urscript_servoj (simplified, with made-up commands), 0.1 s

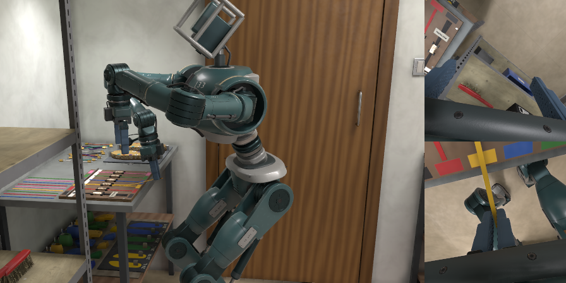R joints 98 20 -114 126 -87 62 -51, 259 -26 54, -16 8 -98, -45 -89 0, 7. L joints 101 44 -83 112 -77 100 -110, 401 162 231, 0 0 -100, 0 100 0, 110. Torso joints 264. Base. Camera 582 1465 582, -33 -91 -26, -94 34 0
right: servoj([1.7164, 0.3444, -1.9810, 2.1933, -1.5240, 1.0831, -0.8960])
right: rq_move(238)
left: servoj([1.7649, 0.7738, -1.4571, 1.9627, -1.3442, 1.7454, -1.9245])
left: rq_move(0)
set_torso([0.264])
set_base([0.000, 0.000, 0.0000])

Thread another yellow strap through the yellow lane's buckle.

right: servoj([1.7048, 0.3186, -1.9918, 2.2061, -1.5623, 1.0737, -0.8552])
set_base([0.000, 0.000, 0.0002])
